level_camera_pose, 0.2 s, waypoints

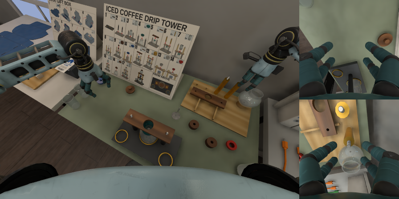R 469 438 369, 0 100 0, 66 0 75, 48, tips 19 -31 131, 19 33 131, -19 33 131, -19 -33 131. L -239 444 341, 0 100 0, 71 0 71, 62, tips 19 39 131, 19 -39 131, -19 -39 131, -19 39 131. Base. Head 0 58. Camera 1336, 0 85 53, 100 0 0
R617610342500600500566500575048t500500500i500500500m500500500r500500500 L440611335500600500571500571062t500500500i500500500m500500500r500500500 B500500500 E500500

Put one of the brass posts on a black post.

R617618342500600500566500575036t500505500i500495500m500495500r500505500 E499499
